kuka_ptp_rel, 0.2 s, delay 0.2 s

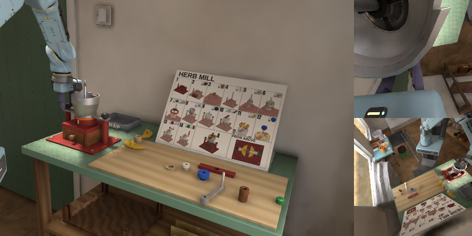R joints -47 43 22 97 -35 51 -72, 320 473 122, 0 0 -100, -67 -74 0, 33. Torso joints 481. Base. Camera 410 -625 429, 29 91 -30, 96 -28 7

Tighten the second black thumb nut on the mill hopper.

PTP_REL {A1 -3.81, A2 -0.42, A3 -5.16, A4 -0.74, A5 5.21, A6 -0.59, A7 18.64}
GRIP(0.2)
